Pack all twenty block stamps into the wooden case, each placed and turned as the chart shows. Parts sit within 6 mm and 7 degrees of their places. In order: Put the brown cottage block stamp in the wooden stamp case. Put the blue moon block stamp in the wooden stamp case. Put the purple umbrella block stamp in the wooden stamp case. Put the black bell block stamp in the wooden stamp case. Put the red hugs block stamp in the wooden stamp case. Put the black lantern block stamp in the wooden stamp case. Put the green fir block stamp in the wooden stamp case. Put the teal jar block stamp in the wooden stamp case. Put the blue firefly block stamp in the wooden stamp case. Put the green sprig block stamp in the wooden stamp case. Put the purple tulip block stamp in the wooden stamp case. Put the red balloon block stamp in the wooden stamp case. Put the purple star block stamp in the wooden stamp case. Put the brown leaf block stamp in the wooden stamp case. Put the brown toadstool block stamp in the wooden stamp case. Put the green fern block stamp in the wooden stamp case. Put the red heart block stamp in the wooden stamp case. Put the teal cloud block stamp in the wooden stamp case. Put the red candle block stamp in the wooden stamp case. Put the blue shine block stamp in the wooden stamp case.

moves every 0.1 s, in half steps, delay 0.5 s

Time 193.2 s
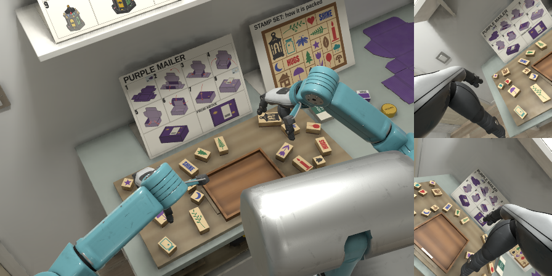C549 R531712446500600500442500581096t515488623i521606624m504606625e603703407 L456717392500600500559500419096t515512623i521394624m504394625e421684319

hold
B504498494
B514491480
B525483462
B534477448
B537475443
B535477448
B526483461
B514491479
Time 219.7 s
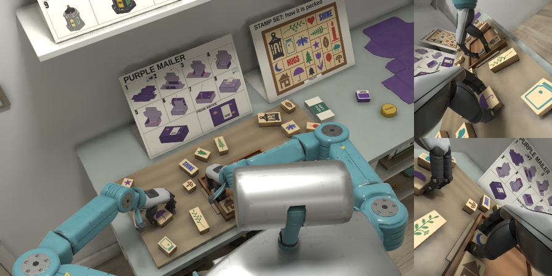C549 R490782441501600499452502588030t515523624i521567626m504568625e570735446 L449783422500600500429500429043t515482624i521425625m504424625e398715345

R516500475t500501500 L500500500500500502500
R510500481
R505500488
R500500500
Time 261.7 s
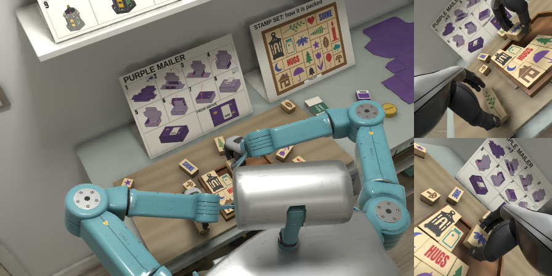C549 R505773460500600500451500587043t515518624i521575625m504575625e590718449 L476776417500600500544500410072t515497624i521410625m505410625e419707380

R492530497 L500512500t500504500m500496500
R492524495500498500500 L500518500
R496516498 L500526500
L500520500
hold
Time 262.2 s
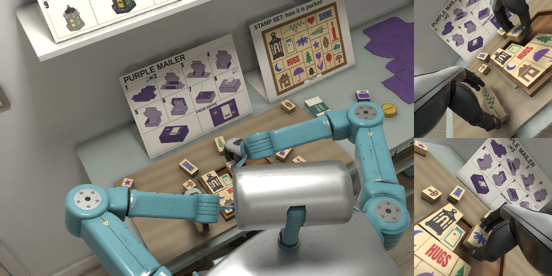C549 R505776460500600501450500587043t515518624i521575625m504575625e590719449 L476778418500600500544499410081t515501625i521405626m504405625e419708380

hold
hold
Rt501505500i500496500m500498500 Lt500496500i500505500m500505500
R498500500498500498500t500501500i500500501m500499500 L500500500502502502500
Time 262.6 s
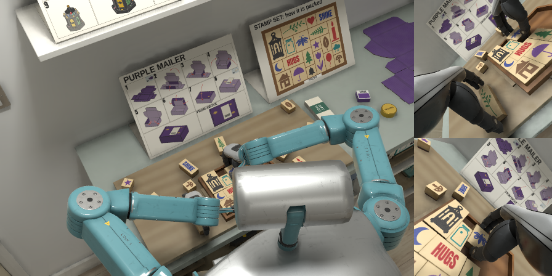C549 R504781460500600501450500586043t515518624i521575625m504575625e589723449 L476782418500600500544499410089t515505625i521401625m504401625e419710381

Rt500499500i500501500m500501500 Lt500496500i500505500m500505500
R500498502494500498500t500499500i500502500m500502500 L500500500500500500500t500496500i500505500m500505500
R497492508475502486500t500498500i500502500m500503500 Lt500496500i500505500m500505500
R495486508458504475500t500497500i500503500m500503500 Lt500499500i500501500m500505500
R501486492467502483500t500492500i500508500m500508500e476476502 L500500500i500501500m500501500
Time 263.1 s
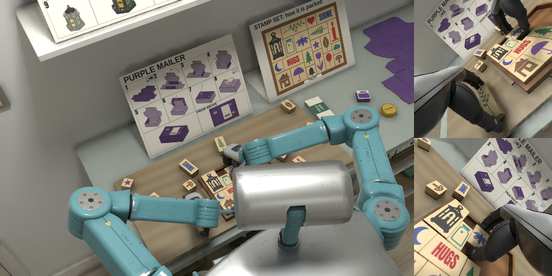C549 R504782460500600500450500586043t515517624i521575625m504576625e589723449 L476783418500600500544500410084t515503625i521404625m504404625e419711381

R512492475490500497500t500491500i500510500m500509500 Lt500494501i500503501
R518496469 Lt500489501i500507501m500502500
R516500471502500500500 Lt500488501
R510502481 Lm500503500
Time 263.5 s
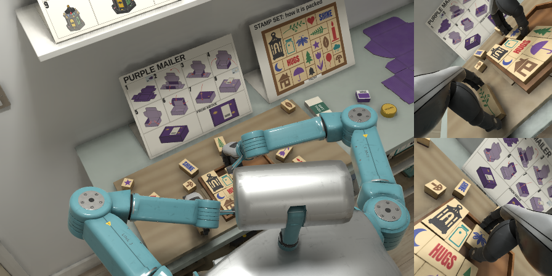C549 R504781460507599488451514586048t515515624i521578626m504578626e587721449 L476783418500600500544500410077t515500624i521409625m504409625e419711381

R505500490
R500500502500500500500 Li499507500
R495496508502500500500 L500496500
R493484508510498505500 L500480500
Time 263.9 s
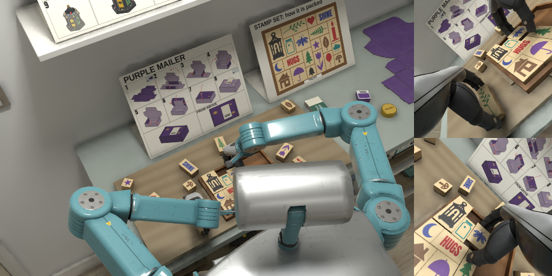C549 R506779455511597480452523585066t515506624i521587626m504587626e586718449 L476783418500600500544500410075t515499625i521409626m504409625e419711381

R499470508517498511500 L500460500e498470494
R519466516519498514500 L504448506500508500500e495458488
R540470527519496512500 L511444519500518500500
R565478543517494509500 L523460544500538500500
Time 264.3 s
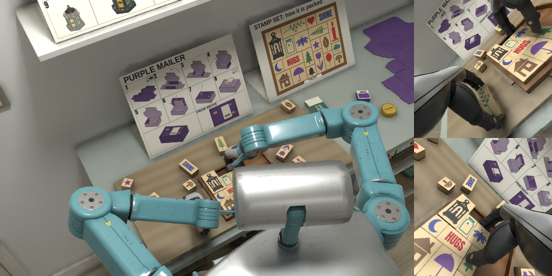C549 R507779454511597480452523585067t515506624i521588626m504588626e587718449 L476783418500600500544500410075t515499625i521410626m504409625e419711381

R586484559513492507500 L535478565500556500500
R599482570508492505500e611492464 L542492579500570500500
R603474572502492502500e604486458 L546498584500576500500
R603470574500490500500e586488456 L544500586500578500500
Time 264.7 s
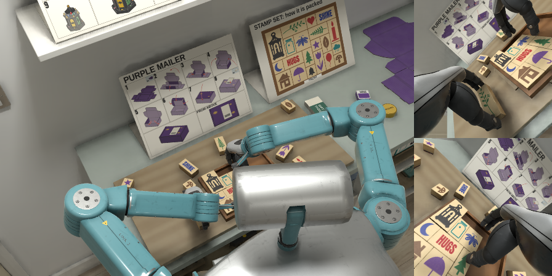C549 R509773457504600492450510586067t515506624i521588626m504588626e590717449 L477774419500600500540500409075t515499625i521410626m504409625e419706379

R601470574500490500500e576492456 L544500586500576498500
R591472567500492500500 L542500581500572498500
R580476558500494500500 L540500577502566498500
R565480547500494500500 L538504577502564498500
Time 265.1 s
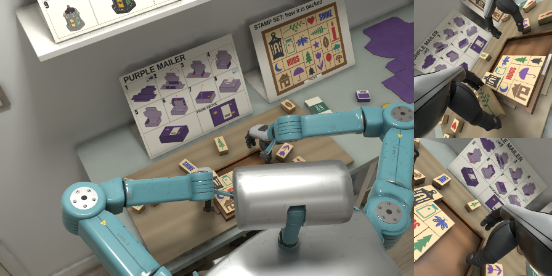C549 R527769470500600500445500583067t515506624i521588626m504588626e611716444 L484770432499600500500500400075t515499625i521410626m504409625e419703379

R553484538 L536510575502564500500
R534490525500498498500 L533514565502558500500
R515496511 L526516548502546498500
R502498502 L516514529502528498500
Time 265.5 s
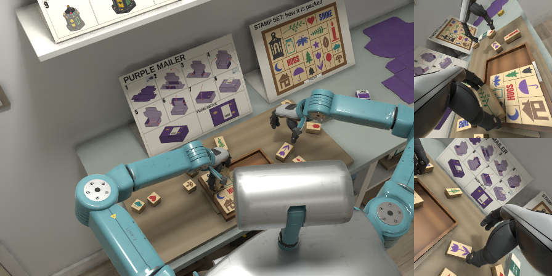C549 R547763484500600500439500579067t515506624i521588626m504588626e627714435 L493770449499600499448498414075t515499625i521410626m504409625e424704384

hold
hold
hold
hold
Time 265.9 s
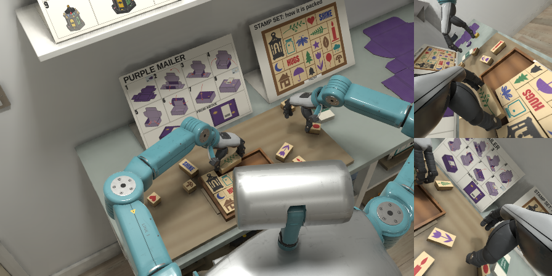C549 R557760491500600500437500578067t515506624i521588626m504588626e631714431 L501772464500600499417499444075t515499625i521410626m504409625e437715394

L500502500
L500514498500502498500
L502526496
L502524498498502498500
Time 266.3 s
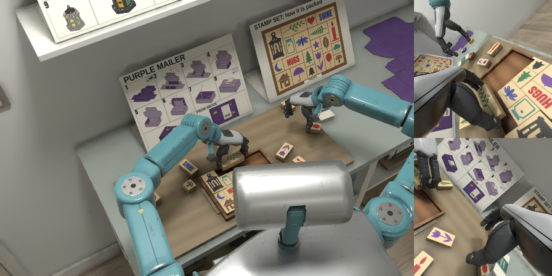C549 R557760491500600500437500578067t515506624i521588626m504588626e631714431 L502773466500600500413500451075t515499625i521410626m504409625e443720396

L502514498
L502506498
L500504498
L500510500
L500518500
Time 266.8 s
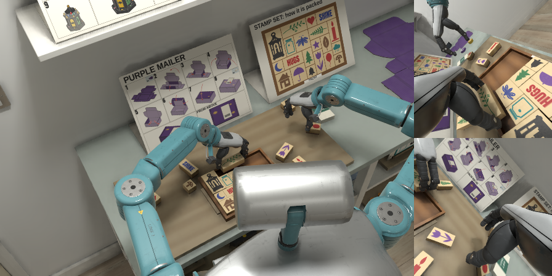C549 R557760491500600500437500578067t515506624i521588626m504588626e631714431 L502776466501600500413501451075t515499625i521410626m504409625e442722396

L500518500
L500514500
L500508500
hold
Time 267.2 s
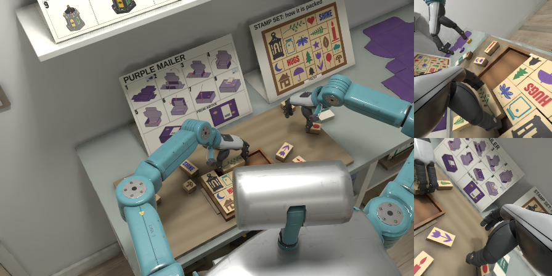C549 R557760491500600500437500578067t515506624i521588626m504588626e631714431 L503778465501600500412501452075t515499625i521410626m504409625e443723396

hold
Lt500495500i500503500m500502500
L500500500500500502500t500501500i500501500m500501500
L500498500i500499500m500499500
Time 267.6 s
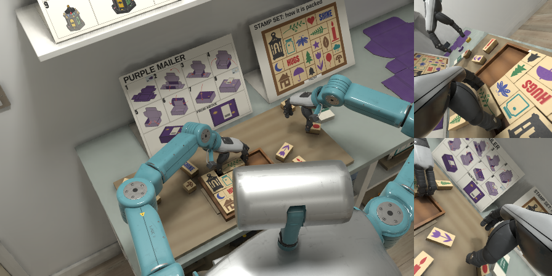C549 R557760491500600500437500578067t515506624i521588626m504588626e631714431 L503781465501600499412501452075t515499625i521410626m504409625e443725396

L502498500498500506500t500501500i500498500m500498500e510484505
L504490502488498521500t500501500i500497500m500497500e543466519
L508482505481498537500t500503500i500497500m500496500e572466524
L500486498488498527500i500497500e543484515
L485496491497498508500t500501500i500497500m500496500
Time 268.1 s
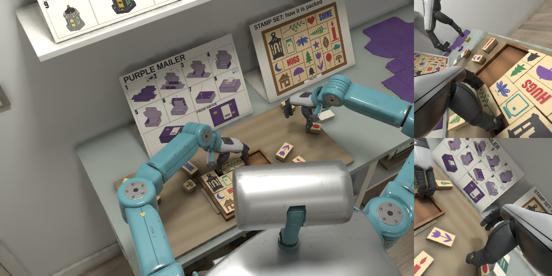C549 R557760491500600500437500578067t515506624i521588626m504588626e631714431 L503781466500600500412500452077t515501624i521409625m504409625e443725396

L473500486i500497500m500497500
L475500486
L483500491
L490500495t500501500
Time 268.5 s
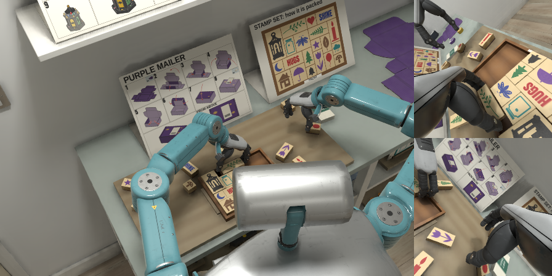C549 R557760491500600500437500578067t515506624i521588626m504588626e631714431 L503779465484598491414481452083t515503624i521406625m504405625e451720399

L500500500
L508496505500500498500
L510484505505502492500
L502472502507500487500
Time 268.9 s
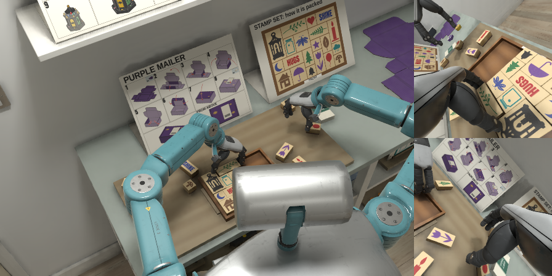C549 R557760491500600500437500578067t515506624i521588626m504588626e631714431 L498779463483598491415481451086t515503625i521402625m504402625e447720398

L476468500509488485500
L448472498511472485500
L416482496511454487500e410478449
L392494494509438491500
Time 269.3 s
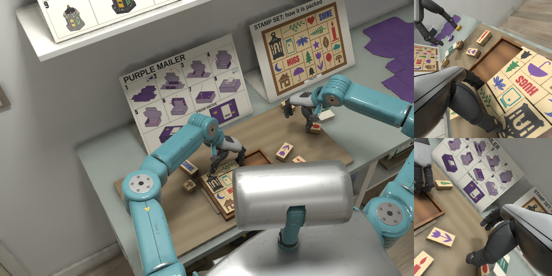C549 R557760491500600500437500578067t515506624i521588626m504588626e631714431 L499778463485598491415482451088t515504624i521402625m504402625e447720398

L376500494504428494500
L372502494502424496500
L370498494500424498500
L370498494500424500500e459476455
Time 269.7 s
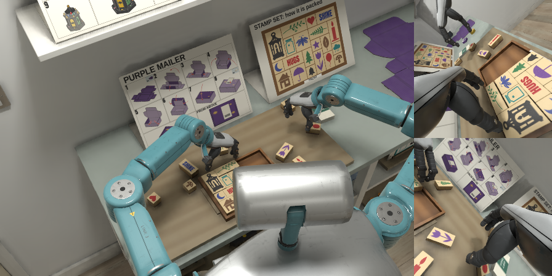C549 R557760491500600500437500578067t515506624i521588626m504588626e631714431 L492772463496600498421495439088t515504624i521402625m504402625e437719394

L368498496500422500500e469480461
L370500496500422500500e476490470
L370500496500422500500e484496479
L368500496500424502500e489500485
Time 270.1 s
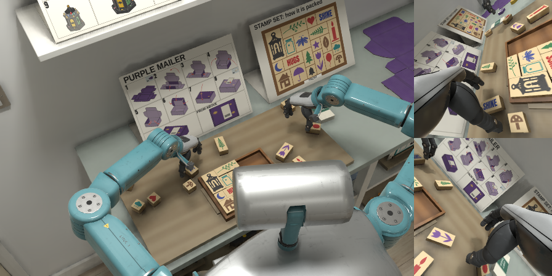C549 R557760491500600500437500578067t515506624i521588626m504588626e631714431 L466772462500600500462500408088t515504624i521402625m504402625e420713381

L368496496500424502500e496498494
L372496494500424500500e504498506
L378496495500426500500
L390496495500434502500
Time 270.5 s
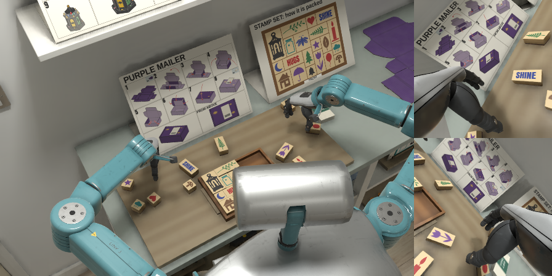C549 R557760491500600500437500578067t515506624i521588626m504588626e631714431 L439772461500600500517500401088t515504624i521402625m504402625e412710372

L414496497500448502500
L438496499500462500500
L468500500498480500500
hold
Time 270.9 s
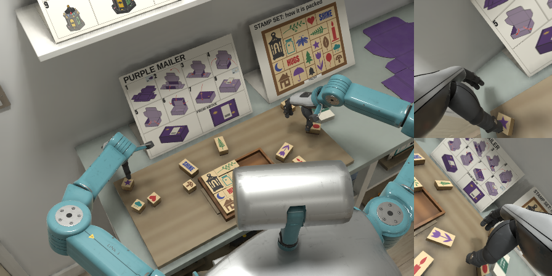C549 R557760491500600500437500578067t515506624i521588626m504588626e631714431 L411771460500600501566500425088t515504624i521402625m504402625e411709371

hold
hold
B500497502
B500488507
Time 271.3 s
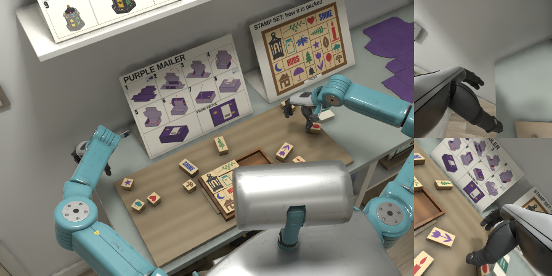C549 R557760491500600500437500578067t515506624i521588626m504588626e631714431 L394770460500600500588500452088t515504624i521402625m504402625e413711374

B500474515
B500461522
B501451528
B502444532
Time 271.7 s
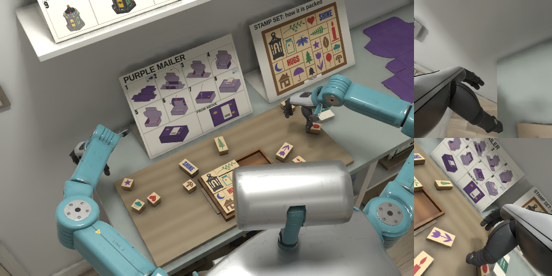C549 R557760491500600500437500578067t515506624i521588626m504588626e631714431 L394771460500600500588500453088t515504624i521402625m504402625e414711375

B502439535
B502438536
B502440534
B501446531
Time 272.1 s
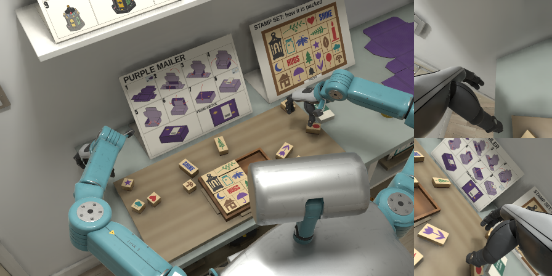C549 R560760497500600500433500575067t515506624i521588626m504588626e636714439 L399771457500600500590500457088t515504624i521402625m504402625e421711374

B501454527
B501465521
B501477513
B500490506
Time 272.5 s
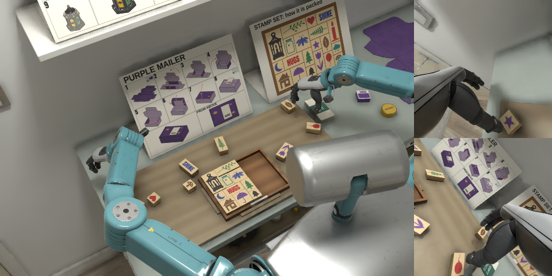C549 R566760511500600500426500567067t515506624i521588626m504588626e648714460 L410770454500600500594500467088t515504624i521402625m504402625e441711373

hold
hold
hold
hold
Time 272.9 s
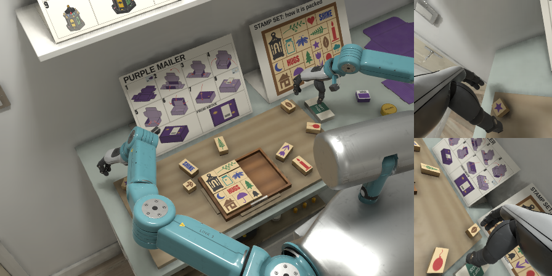C549 R569760521500600500421500561067t515506624i521588626m504588626e655714478 L418770452500600500597500474088t515504624i521402625m504402625e456711374

hold
hold
R493504487500486500500t500498500i500502500m500503500
R486510473500470500500t500493500i500507500m500508500
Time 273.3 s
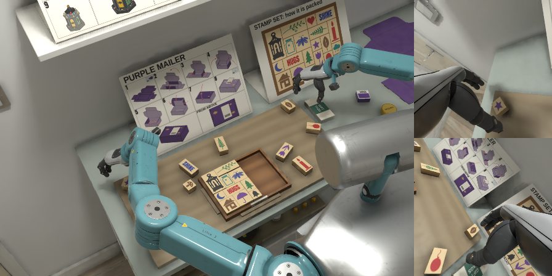C549 R569760521500600500421500561067t515506624i521588626m504588626e656714480 L418771451500600500597500475088t515504624i521402625m504402625e458711374

R477518456500452500500
R470522444500436500500
R465526435500428500500
R463528433498424500500
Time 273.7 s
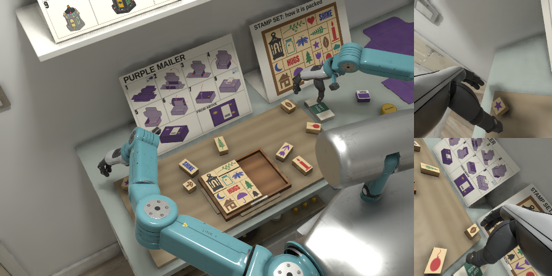C549 R569760521500600500420500560067t515506624i521588626m504588626e656714480 L418771452500600500597500475088t515504624i521402625m504402625e458711374

R463528433498422500500
R463526433500422502500e450512518
R463526431500422502500
R463526431500424500500
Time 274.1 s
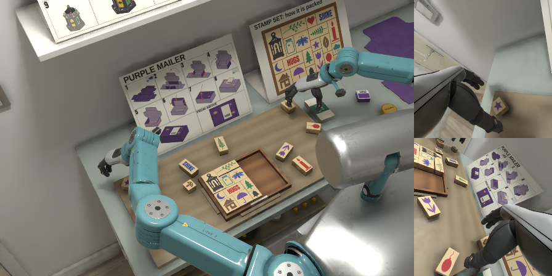C549 R564764511501600501403500526081t515499624i521595626m504595626e655716481 L418771452500600500597500475088t515504624i521402625m504402625e458711374

R465522435500428500500
R468518443500434500500
R475516454500446500500
R483518467500462500500e456506505
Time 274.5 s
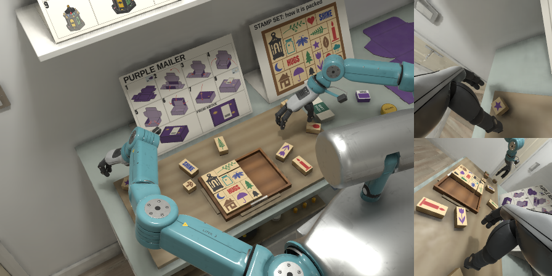C549 R556770496500600500405500470081t515499624i521595626m504595626e647719484 L418771452500600500597500475088t515504624i521402625m504402625e458711374

R491512483500480500500
R496504496
hold
hold
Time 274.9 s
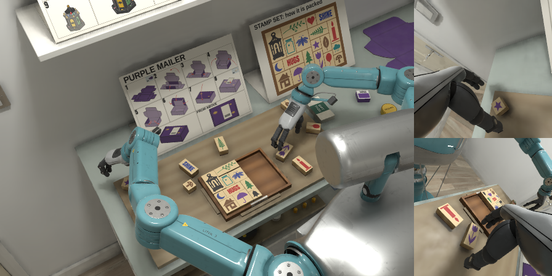C549 R548774483500600500432500427081t515499624i521595626m504595626e633723487 L418771452500600500597500475088t515504624i521402625m504402625e458711374

R500512500t500505500i500497500m500495500
R500526500
R500532500i500497500
R500530500t500504500i500497500m500495500
R502518500t500504500i500497500m500495500
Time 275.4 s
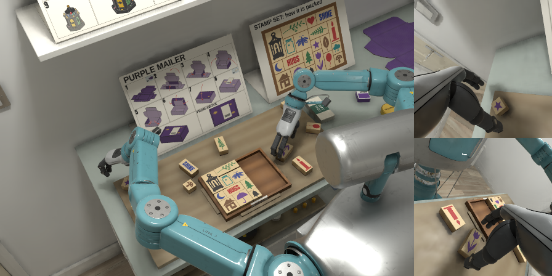C549 R547776480500600500442500419081t515499624i521595626m504595626e627724488 L418771452500600500597500475088t515504624i521402625m504402625e458711374

Rt500504500i500497500m500495500
Rt500504500i500497500m500495500
Rt500504500i500497500m500495500
Rt500504500i500496500m500495500
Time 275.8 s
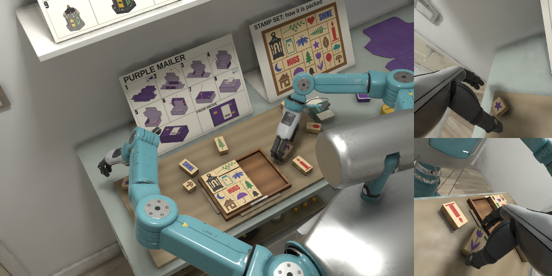C549 R547780480500600500441500419073t515503624i521592626m504591626e627726488 L418771452500600500597500475088t515504624i521402625m504402625e458711374

Rt500499500m500500499
Ri500496500m500501500
Ri500496500
Ri500496500
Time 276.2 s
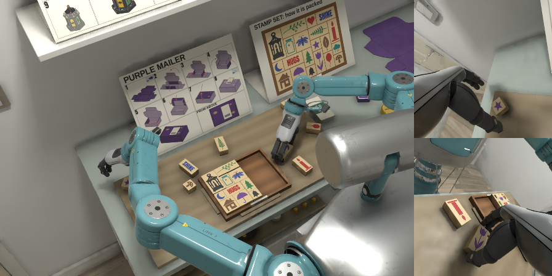C549 R547783480500600500441500419065t515507624i521588626m504585626e627727487 L418771452500600500597500475088t515504624i521402625m504402625e458711374

Rt500503500i500500499m500499500
Rt500508500i500498500m500497500
Rt501512500i500496500m500496499
Ri500494500
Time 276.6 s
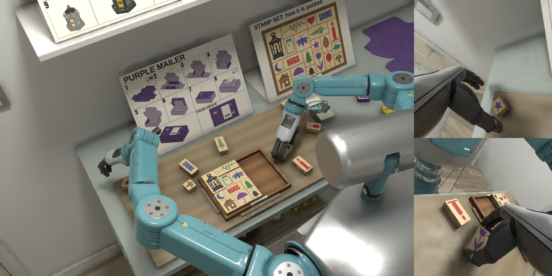C549 R547783480500600500441500419062t515507624i521584626m504584625e627727487 L418771452500600500597500475088t515504624i521402625m504402625e458711374

Rt501511499i500492499m500495499
Rt500510499
R498498500
R498480500
R498460500
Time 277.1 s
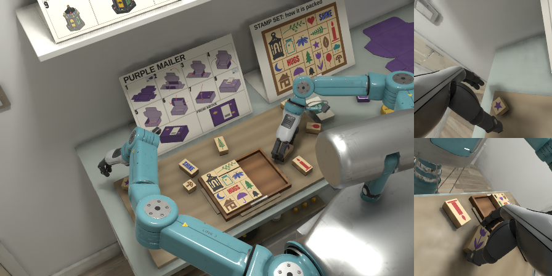C549 R547783480500600500441500419060t515509625i521584626m504584626e627727487 L418771452500600500597500475088t515504624i521402625m504402625e458711374

R498448496500506498500
R495446492500516500500e512470501
R488460479500536500500e522472500
R481478466500556500500e528476498
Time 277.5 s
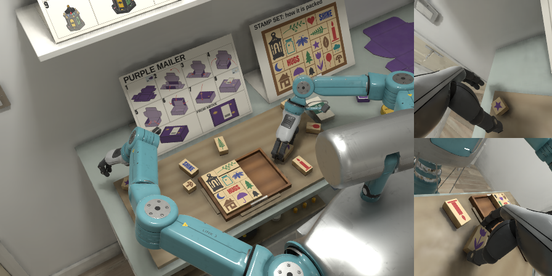C549 R547782480500600500441500419059t515509624i521582625m504583625e627727487 L418771452500600500597500475088t515504624i521402625m504402625e458711374

R475492460500568500500
R473496458500572500500
R473498456498572500500
R473500456498572502500
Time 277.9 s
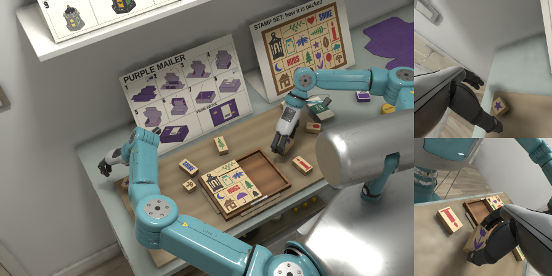C549 R546773479500600500437500422059t515509624i521582625m504583625e628722488 L418771452500600500597500475088t515504624i521402625m504402625e458711374

R473500456500572502500
R473500456500574500500
R471498456500574500500
R471498458500576502500
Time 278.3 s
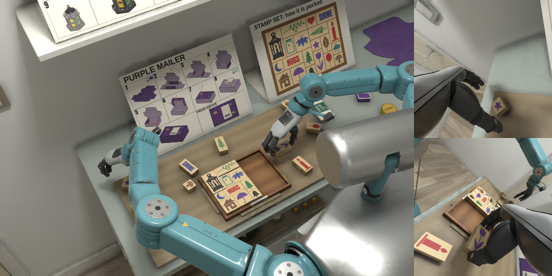C549 R541770472501600501409501458059t515509624i521582625m504583625e633718487 L418771452500600500597500475088t515504624i521402625m504402625e458711374

R471500458500576502500
R471506458500574502500
R473508458500570502500
R475510462500566500500
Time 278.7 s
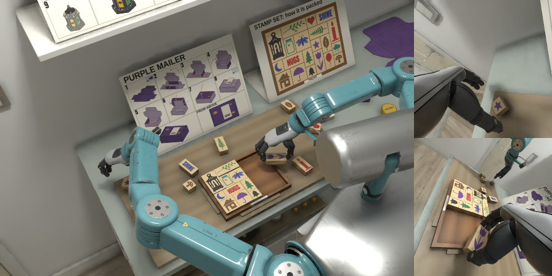C549 R536770462501600500400501509059t515509624i521582625m504583625e627715488 L418771452500600500597500475088t515504624i521402625m504402625e458711374

R482512471500552500500
R488514479502538500500e438498471
R493510487502520500500e463490483
Re485492493
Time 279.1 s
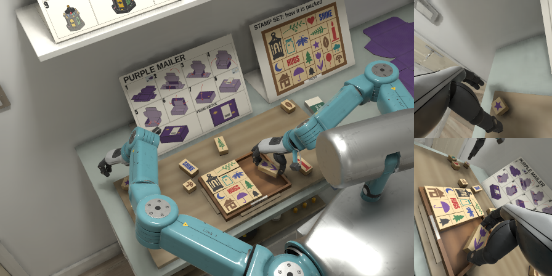C549 R530770453500600500419501559059t515509624i521582625m504583625e606717486 L418771452500600500597500475088t515504624i521402625m504402625e458711374

R500500500t501511500i499494500
hold
hold
R500504502
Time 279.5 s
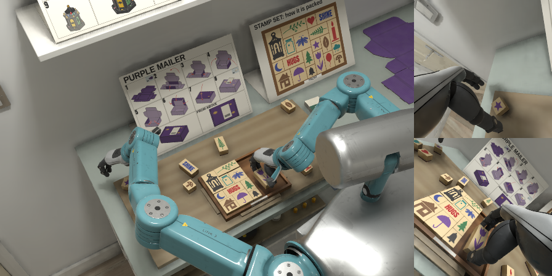C549 R526773447500600500448500585059t515509624i521582625m504583625e588719480 L418771452500600500597500475088t515504624i521402625m504402625e458711374

R498508506
R498516504
R498524500
R496528496
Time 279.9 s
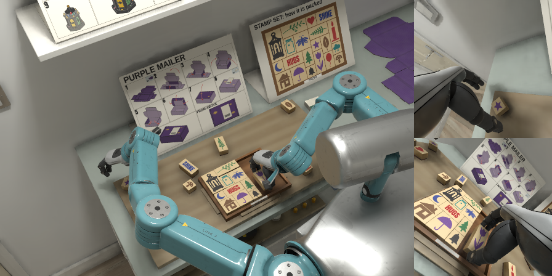C549 R525773446500600500450500587059t515509624i521583625m504583625e586718479 L418771452500600500597500475088t515504624i521402625m504402625e458711374

R492528495
R494524494
R496516494
R500508496
